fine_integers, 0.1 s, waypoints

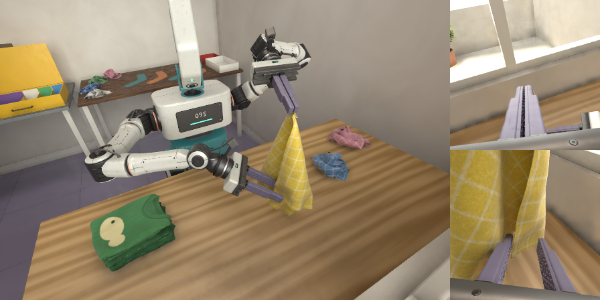R 596 79 953, 48 74 -47, 84 -54 1, 42. L 560 121 1203, 90 -23 -37, -24 -97 0, 2. Base. Camera 960 -233 1450, -75 31 -59, 42 91 -6
59578,7866,95322,-20549,-11208,-12395,4167,56018,12135,120332,24734,-3059,16782,186,0,0,0

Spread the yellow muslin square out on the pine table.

59536,7779,94899,-20549,-11209,-12389,4167,56057,12168,120328,24722,-3130,16777,0,-3,5,2
